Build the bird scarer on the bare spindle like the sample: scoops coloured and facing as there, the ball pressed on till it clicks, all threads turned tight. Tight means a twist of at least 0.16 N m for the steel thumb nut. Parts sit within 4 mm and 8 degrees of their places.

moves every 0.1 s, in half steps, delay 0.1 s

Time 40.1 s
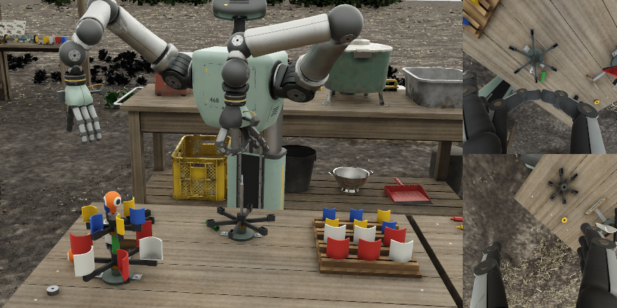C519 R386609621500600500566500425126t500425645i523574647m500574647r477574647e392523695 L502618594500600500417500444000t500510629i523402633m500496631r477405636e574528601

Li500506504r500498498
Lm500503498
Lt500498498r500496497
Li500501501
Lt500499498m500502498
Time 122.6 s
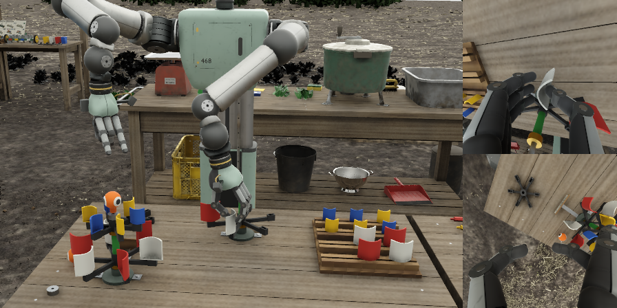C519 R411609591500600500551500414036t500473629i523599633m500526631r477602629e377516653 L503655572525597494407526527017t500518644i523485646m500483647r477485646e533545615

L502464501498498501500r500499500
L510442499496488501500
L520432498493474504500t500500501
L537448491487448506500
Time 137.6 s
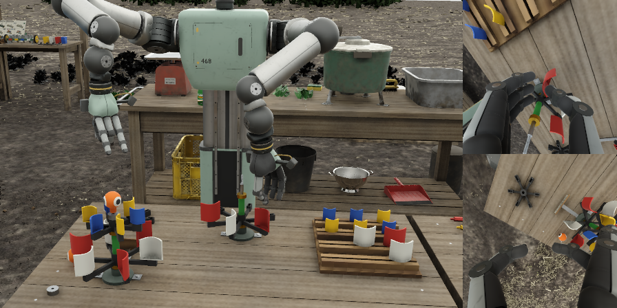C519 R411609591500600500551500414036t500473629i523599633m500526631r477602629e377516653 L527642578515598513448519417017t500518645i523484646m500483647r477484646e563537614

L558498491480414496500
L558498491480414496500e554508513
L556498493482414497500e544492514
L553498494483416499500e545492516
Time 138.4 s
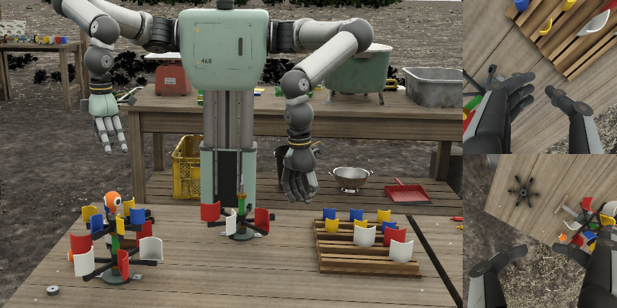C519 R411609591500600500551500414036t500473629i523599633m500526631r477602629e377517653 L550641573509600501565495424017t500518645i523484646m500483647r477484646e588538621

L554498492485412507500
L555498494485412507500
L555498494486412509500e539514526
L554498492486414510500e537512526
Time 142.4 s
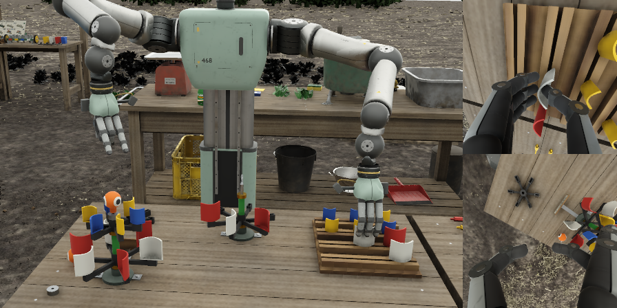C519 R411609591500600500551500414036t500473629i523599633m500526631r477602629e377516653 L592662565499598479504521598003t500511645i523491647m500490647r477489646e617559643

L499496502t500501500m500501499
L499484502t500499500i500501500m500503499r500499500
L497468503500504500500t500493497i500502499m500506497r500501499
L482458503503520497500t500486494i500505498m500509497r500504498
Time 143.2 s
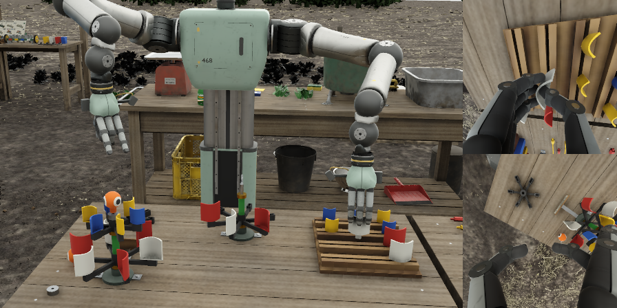C519 R411609591500600500551500414036t500473629i523599633m500526631r477602629e377517653 L585653566498598483531517593000t500506644i523500644m500491648r477497645e615554640

L416482511510584491500t500487494e451482456
L420484518510584493500r500503499e449482457
L421480522511586495500
L425482527512584498500
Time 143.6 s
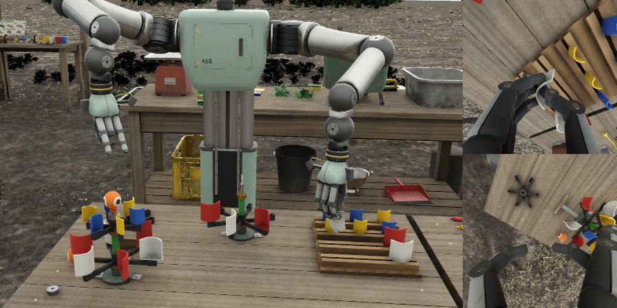C519 R411609591500600500551500414036t500473629i523599633m500526631r477602629e377516653 L567650568498600492581506558000t500506644i523500644m500491648r477497644e606550631

L427486535512586498500
L430482536509586501500
L433482541509586503500
L436482549508586506500e467476481
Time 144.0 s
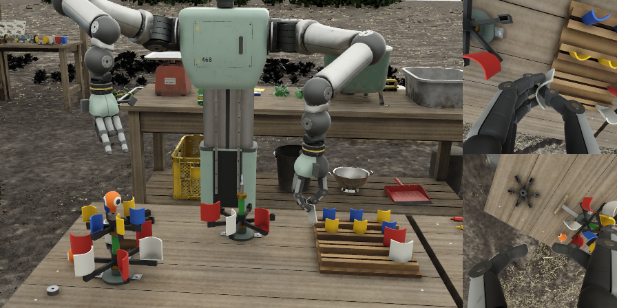C519 R411609591500600500551500414036t500473629i523599633m500526631r477602629e377516653 L551646575497600502600503498000t500506644i523500644m500491648r477497645e597546625

L439482554509586508500
L443482559509584510500
L444484561508584512500
L446492563509584514500
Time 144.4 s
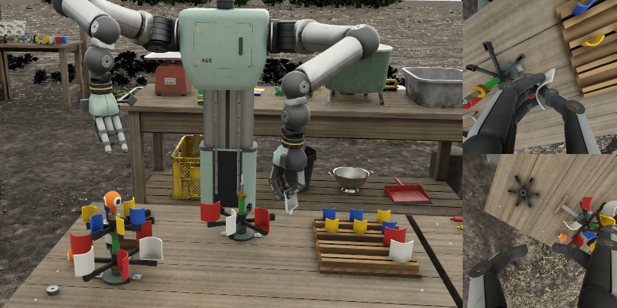C519 R411609591500600500551500414036t500473629i523599633m500526631r477602629e377516653 L538643586495599511579510440000t500506644i523500644m500491648r477497645e592542622

L451498559509576514500
L464510545505558511500
L476522530502538508500e478504490
L492522515501518504500
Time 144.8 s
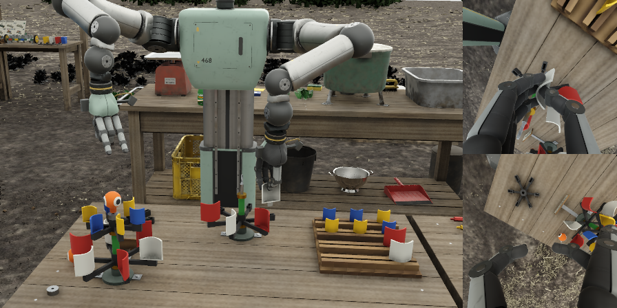C519 R411609591500600500551500414036t500473629i523599633m500526631r477602629e377516653 L527643597494598519534520408000t500506644i523500644m500491648r477497645e587541620

L498514507
L501510502i500502499m500516493
L502508501
L502504501
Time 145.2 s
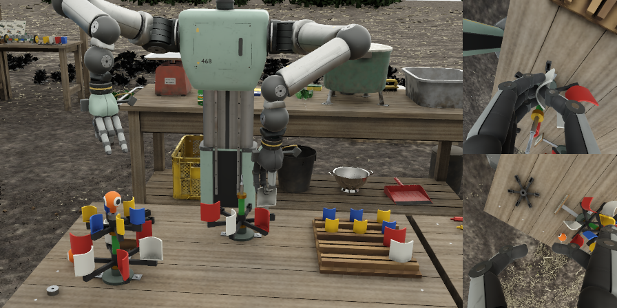C519 R411609591500600500551500414036t500473629i523599633m500526631r477602629e377517653 L526647599494598520526521406000t500506644i523500644m500491648r477497645e585542619

L501500502
hold
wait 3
L503498503
hold
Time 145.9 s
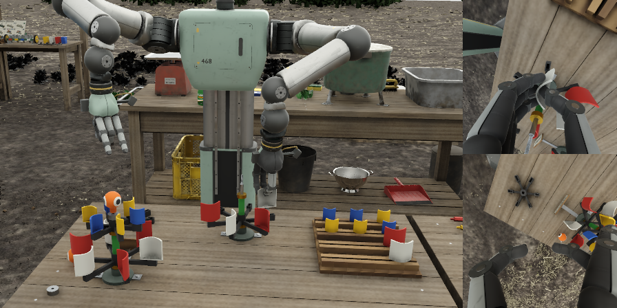C519 R411609591500600500551500414036t500473629i523599633m500526631r477602629e377517653 L526647599494598520526521406000t500506644i523500644m500491648r477497645e585543619

hold
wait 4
L505500503
L510502505502498501500
L515506508502496501500
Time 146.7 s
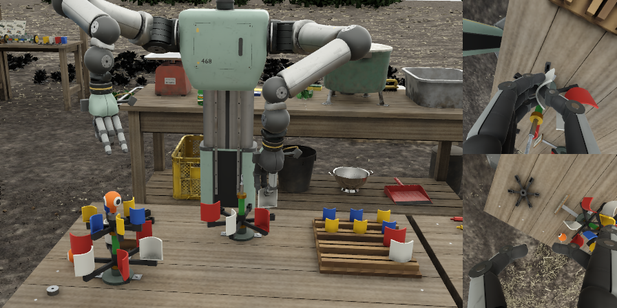C519 R411609591500600500551500414036t500473629i523599633m500526631r477602629e377517653 L527647599494598520526521406000t500506644i523500644m500491648r477497645e586543620

L517506509502496501500
L516506510502498501500t500488494m500517492r500504498
L512504507502498501500
L506506505
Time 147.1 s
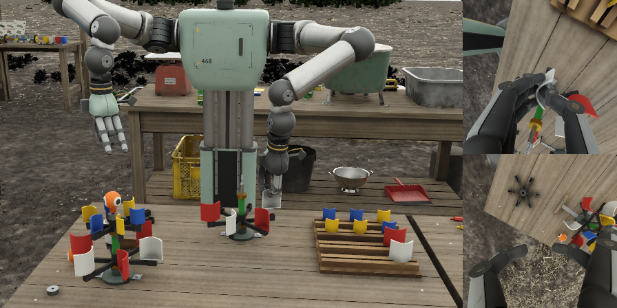C519 R411609591500600500551500414036t500473629i523599633m500526631r477602629e377517653 L530649601493597522528524407000t500506644i523500644m500491648r477497644e589544621

L503510503
L501512504
L501512502
L501514502
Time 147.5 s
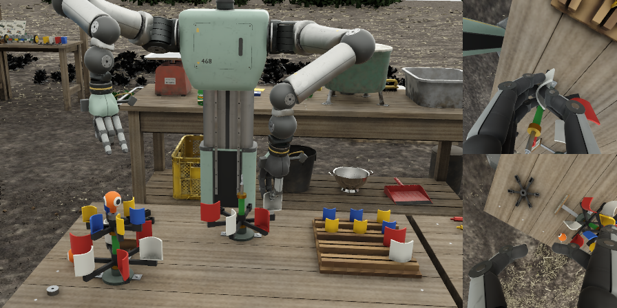C519 R411609591500600500551500414036t500473629i523599633m500526631r477602629e377517653 L530652601492597523529524407000t500506644i523500644m500491648r477498644e589546621

L501516502
L501512502
L501508502
hold
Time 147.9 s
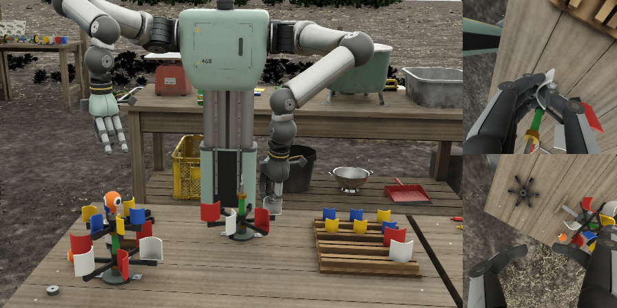C519 R411609591500600500551500414036t500473629i523599633m500526631r477602629e377517653 L530655601492597523529524407000t500506644i523500644m500491648r477498644e588547621

hold
hold
Lt500494498i500501500m500509497r500502500
Lt500499500i500501500m500501500r500501500
Lt500501500i500499500m500499500r500499500
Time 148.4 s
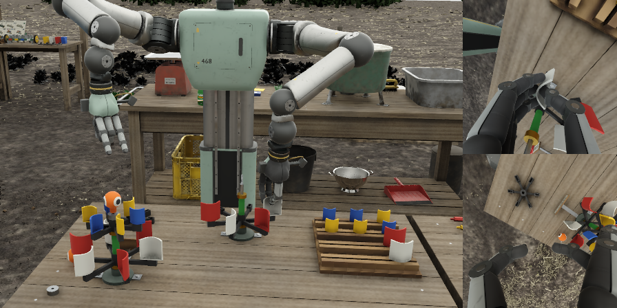C519 R411609591500600500551500414036t500473629i523599633m500526631r477602629e377517653 L530655601492597523529524407000t500507645i523499645m500491648r477497645e588547621

hold
Lt500501499i500499499m500499499r500498499
Li500498500
Lt500505499i500494500m500496499r500495500
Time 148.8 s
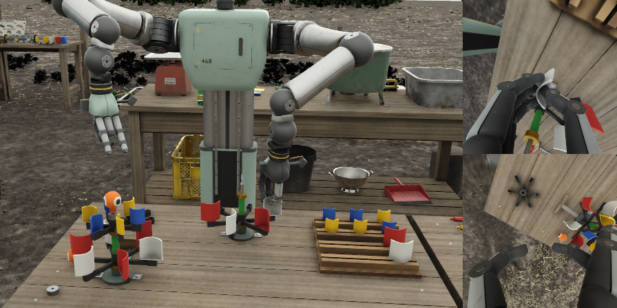C519 R411609591500600500551500414036t500473629i523599633m500526631r477602629e377517653 L530655601492597523529524407002t500508645i523498644m500489648r477496644e588547621

Lt500510500i500488501m500493499r500490501
Li500488502m500494500r500490502
Lm500497500r500492502
Li500495502
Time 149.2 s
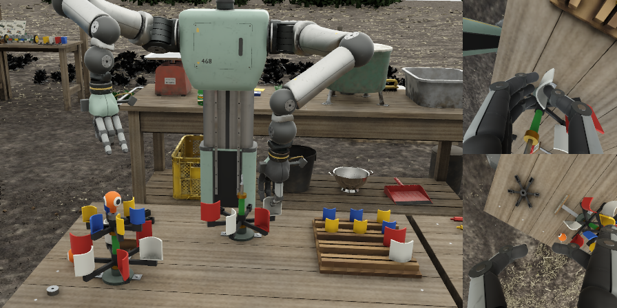C519 R411609591500600500551500414036t500473629i523599633m500526631r477602629e377517653 L530655601492597523529524407016t500517644i523487646m500483647r477486646e588547621

Li500497501
L501490502i500498500
L501474502
L506452500499494498500
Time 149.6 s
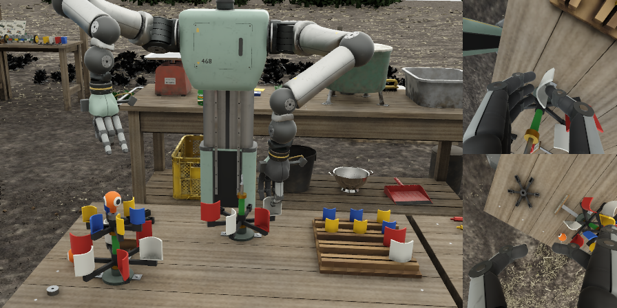C519 R411609591500600500551500414036t500473629i523599633m500526631r477602629e377517653 L530654601492597523529524407018t500518644i523484647m500483647r477484646e588547621

L519434494498482494500r500499500
L541438483497462490500
L565464474496438487500e541482523
L584488466495422485500e548492527
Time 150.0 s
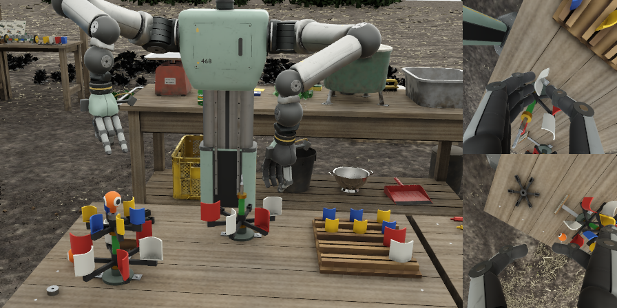C519 R411609591500600500551500414036t500473629i523599633m500526631r477602629e377517653 L536642598493598520548520415018t500518644i523484646m500483647r477484646e593541623

L589498462493418485500
L587500463491416486500
L585498463492416488500
L586498465491416490500
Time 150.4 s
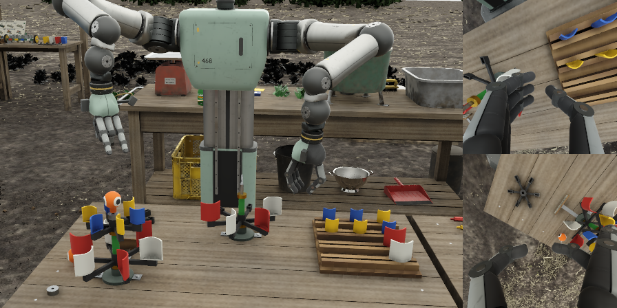C519 R411609591500600500551500414036t500473629i523599633m500526631r477602629e377516653 L555641590494599510590510459018t500518644i523484646m500483647r477484646e604541630

L586498465491416492500
L587498463490416495500e532506528
L585498463491418497500e524504524
L585498463491416499500e526508523
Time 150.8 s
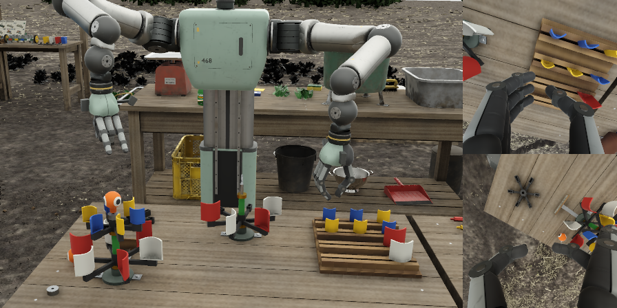C519 R411609591500600500551500414036t500473629i523599633m500526631r477602629e377516653 L573641581495600501598504519018t500518644i523484646m500483647r477484646e613543637

L583498464489418499500e524514522
L585498463488416502500e519508521
L584498466489418504500
L584498466488418508500
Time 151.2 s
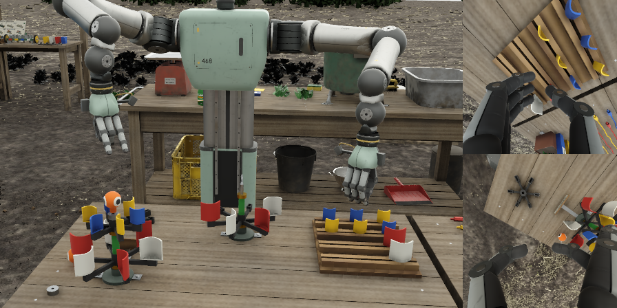C519 R411609591500600500551500414036t500473629i523599633m500526631r477602629e377516653 L594641572498599490562509578018t500518644i523484646m500483647r477484646e619545644

L583500464486418510500
L576518468488424510500
L561548475490438507500
L539562484494460506500
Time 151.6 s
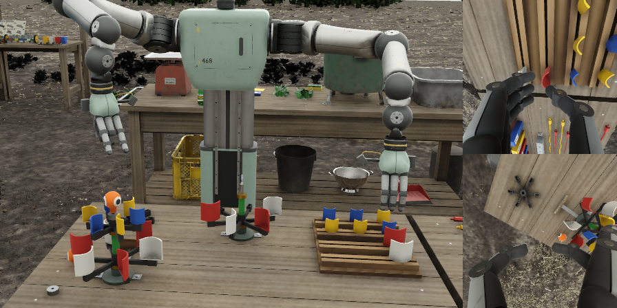C519 R411609591500600500551500414036t500473629i523599633m500526631r477602629e377516653 L609644565498598482516518597018t500518644i523484646m500483647r477484646e622548647

L515550495497482503500
L501528502
L497510503
hold
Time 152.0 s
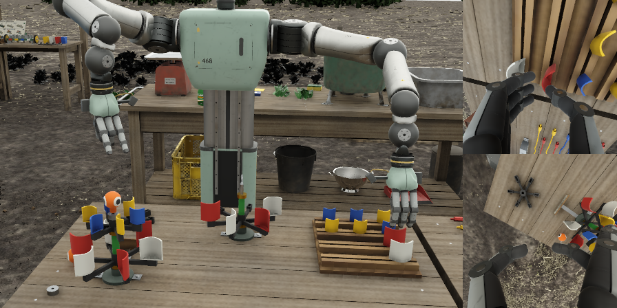C519 R411609591500600500551500414036t500473629i523599633m500526631r477602629e377516653 L613654563499598480503520598018t500518644i523484646m500483647r477484646e620554646

hold
hold
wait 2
L497498503
L495496504
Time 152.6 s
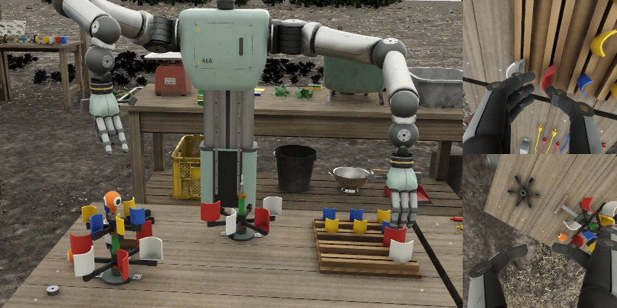C519 R411609591500600500551500414036t500473629i523599633m500526631r477602629e377516653 L613654563499598480503520598018t500518644i523484646m500483647r477484646e620554646

L497496503
hold
hold
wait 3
L497508503
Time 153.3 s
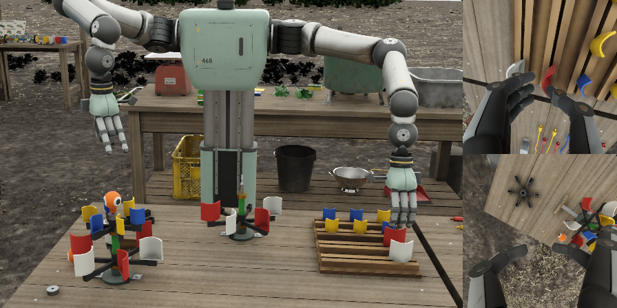C519 R411609591500600500551500414036t500473629i523599633m500526631r477602629e377516653 L612654563499598480503520598018t500518644i523484646m500483647r477484646e620554646

L497518503
L497524503499500498500
L499526502
L499524502e488506489
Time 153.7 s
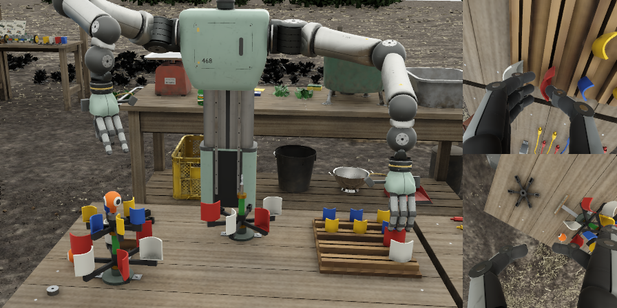C519 R411609591500600500551500414036t500473629i523599633m500526631r477602629e377516653 L612658563500598480503521598018t500518644i523484646m500483647r477484646e619556645

L499520502t500499500i500501500m500503499r500501500
L498510501t500496500i500505500m500506499r500504500
hold
L499498502t500496500i500505500m500505500r500504500
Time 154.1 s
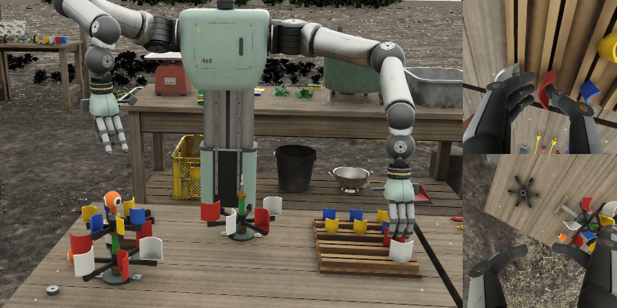C519 R411609591500600500551500414036t500473629i523599633m500526631r477602629e377516653 L612663563500598480503520598013t500517644i523486647m500486646r477485646e618557644

L499498502t500496500i500505500m500504500r500505500
Lt500496500i500505500m500504500
Lt500496500i500505500m500504500r500505500
Lt500496500i500505500m500504500r500505500
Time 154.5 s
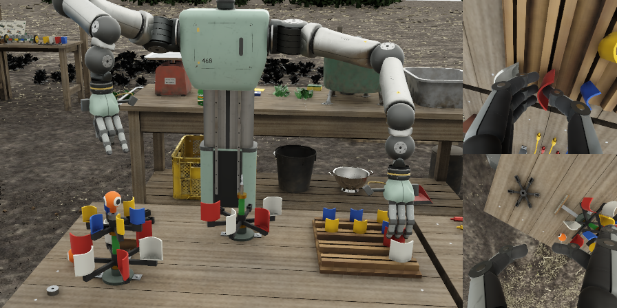C519 R411609591500600500551500414036t500473629i523599633m500526631r477602629e377516653 L612663563500598479503521598005t500513644i523491647m500490646r477490646e618557644

L499494502t500496500i500504500m500504500r500505500
L499482502t500498499i500501499m500501499r500501499
L495468504500502500500t500493496i500503498m500504497r500502498
L474456512501510502500t500487493i500505497m500507496r500504497
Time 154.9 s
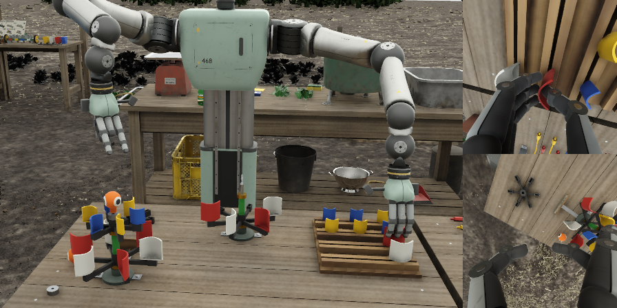C519 R411609591500600500551500414036t500473629i523599633m500526631r477602629e377516653 L612662563500598479503521598001t500511645i523495647m500492647r477494646e619556644

L448452520501522502500t500487493i500506497m500509496r500505497
L418460532501536502500t500491496i500503499m500508497r500503499
L393468541501546504500t500495498i500501500r500500501
L385474548501550504500t500494498m500509497e501486496
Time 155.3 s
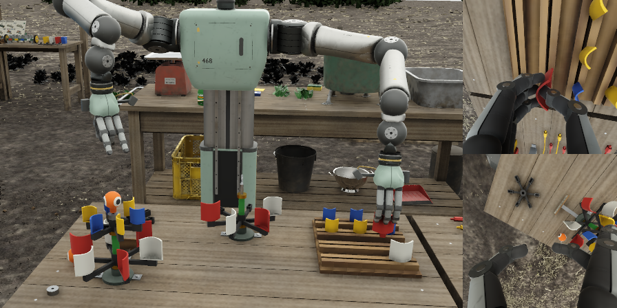C519 R411609591500600500551500414036t500473629i523599633m500526631r477602629e377516653 L599652568494598480523521595000t500507643i523498644m500491646r477498644e622552648

L384472552501552504500t500492496i500502499m500510496r500501500e498484492
L392470558502552501500t500491496
L397466565502552499500t500490495i500503498m500511496r500502499
L400464577502554499500
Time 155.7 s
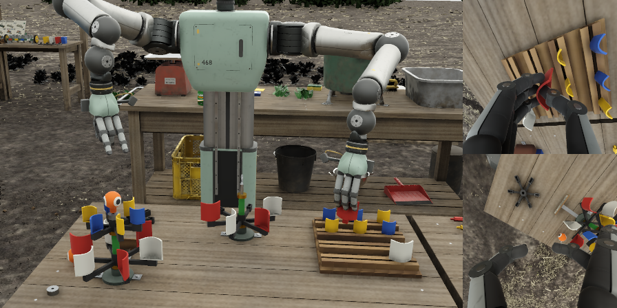C519 R411609591500600500551500414036t500473629i523599633m500526631r477602629e377517653 L578647578487598484553520583000t500508643i523498644m500491646r477498644e622549648

L410460580501552498500t500490495i500503498m500512495r500502499
L415458585503552497500i500503499
L414460587503554495500e480480475
L410466582503556497500e470476463
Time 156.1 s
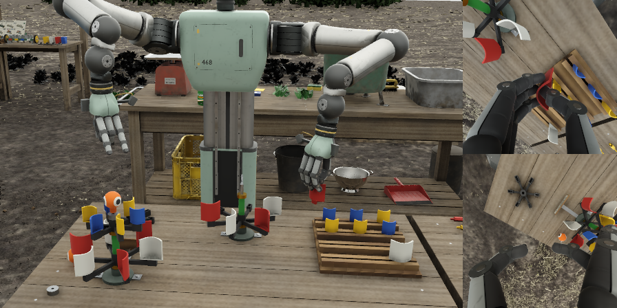C519 R411609591500600500551500414036t500473629i523599633m500526631r477602629e377517653 L555638597484598492584518551000t500508643i523499644m500492646r477499644e620546646

L405474573504556499500
L395488560502560501500
L388504543499560504500
L384524525498556507500
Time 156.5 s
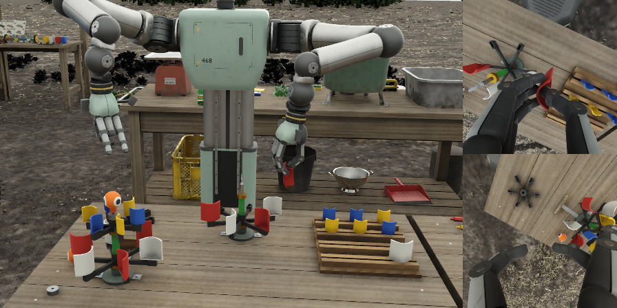C519 R411609591500600500551500414036t500473629i523599633m500526631r477602629e377516653 L534634611483599500598516511000t500508643i523499644m500492646r477499644e609544634

L394538510498550507500e415518436
L423544503498536507500
L457542503497520505500
L484532503499508502500
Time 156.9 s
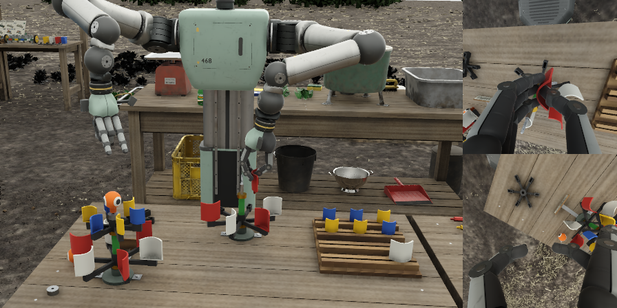C519 R411609591500600500551500414036t500473629i523599633m500526631r477602629e377516653 L515641613481598505596520481000t500508643i523499644m500492646r477499644e597547625

L499518502
L502510501
L502508501
hold
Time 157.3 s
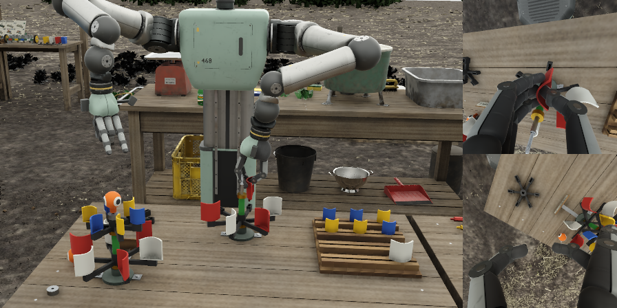C519 R411609591500600500551500414036t500473629i523599633m500526631r477602629e377516653 L513647613480598505595521477000t500508643i523499644m500492646r477499644e594550624

hold
hold
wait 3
L502500501
hold
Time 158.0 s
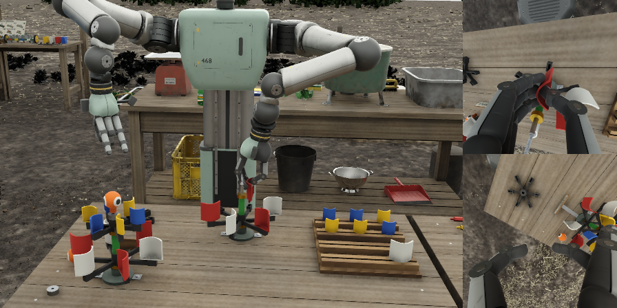C519 R411609591500600500551500414036t500473629i523599633m500526631r477602629e377516653 L513647613480598505595521477000t500508643i523499644m500492646r477499644e595551624

hold
L501498504t500490496m500513495r500502499
hold
hold
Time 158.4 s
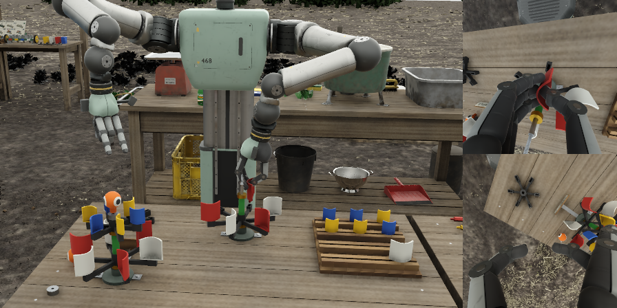C519 R411609591500600500551500414036t500473629i523599633m500526631r477602629e377516653 L513648613480598505595521477000t500508643i523499644m500492646r477499644e595551624

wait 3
L502500506498504501500i500504498m500514493r500502499
L504504511497510503500
L503506518497514505500
L505508522495516506500
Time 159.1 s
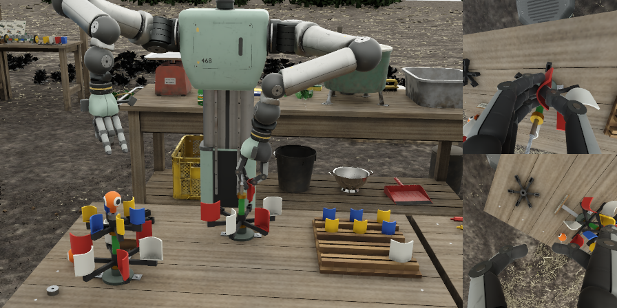C519 R411609591500600500551500414036t500473629i523599633m500526631r477602629e377516653 L514648614479598505594521474000t500508644i523499644m500492647r477500644e596551625

L504508520495514506500
L503506516497512503500
L501508510
L500510506
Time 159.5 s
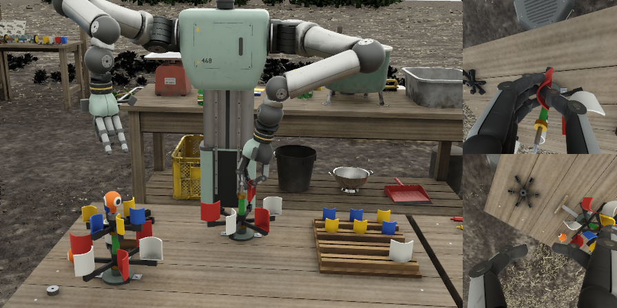C519 R411609591500600500551500414036t500473629i523599633m500526631r477602629e377516653 L514650617476597504590524463000t500508644i523499644m500492646r477500644e598553626

L501512502
L500512500
L501514502
L501514502
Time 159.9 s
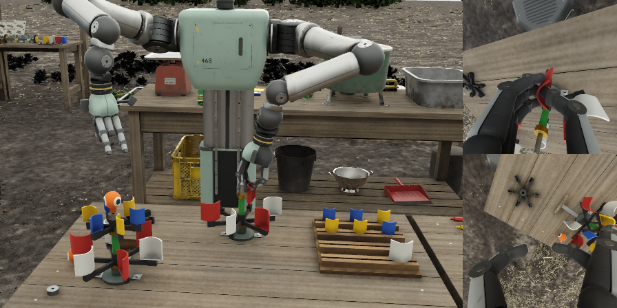C519 R411609591500600500551500414036t500473629i523599633m500526631r477602629e377516653 L514653617476597505590524463000t500508644i523499644m500492646r477500644e598555626

L501512502
L501508502
hold
hold
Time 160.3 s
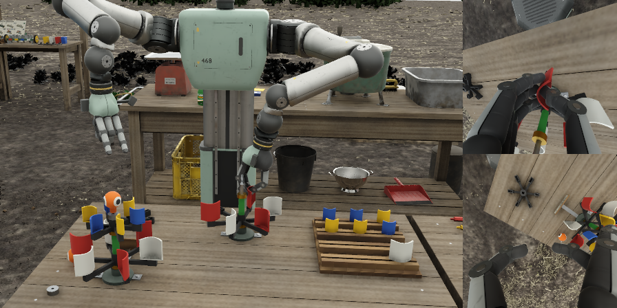C519 R411609591500600500551500414036t500473629i523599633m500526631r477602629e377516653 L514655617476597505590524463000t500508644i523499644m500492646r477500644e598556626

hold
Li500503499
Lt500495498i500502499m500507497r500501500
Lt500501500i500499500m500500501r500499500
Lm500499500
Lt500501500i500499500r500499500
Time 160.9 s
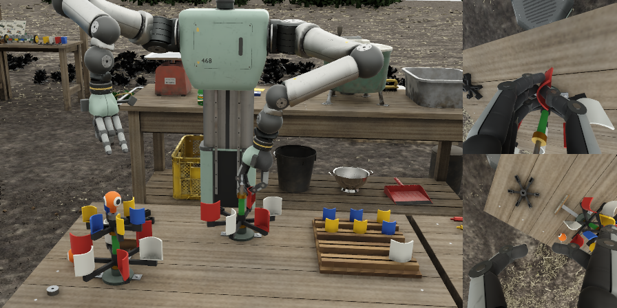C519 R411609591500600500551500414036t500473629i523599633m500526631r477602629e377516653 L514656617476597505590524463000t500509644i523498645m500491647r477499644e598556626

Lt500501500i500499500m500499499r500499500
Lt500501500i500498500r500498500
Lt500506499i500494500m500495499r500493500
Lt500509500i500488501m500493500r500488502
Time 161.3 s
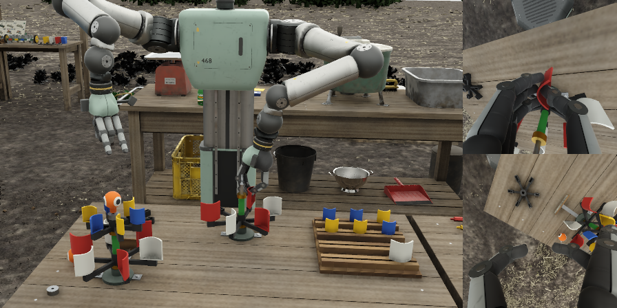C519 R411609591500600500551500414036t500473629i523599633m500526631r477602629e377516653 L514656617476597505590524463003t500510644i523497645m500490647r477498644e598556626

Lm500494500r500488502
Lt500504501i500491502r500491502
Lt500502501m500499500
Lr500497501
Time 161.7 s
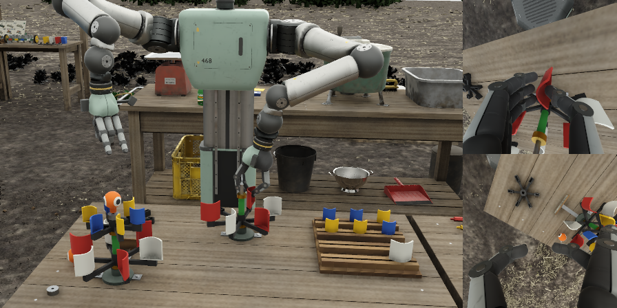C519 R411609591500600500551500414036t500473629i523599633m500526631r477602629e377516653 L514656617476597505590524463017t500518644i523486646m500483646r477486646e598556626

L501490502
L501472502i500499500
L508448498500496500500e509464501
L519432488501490498500
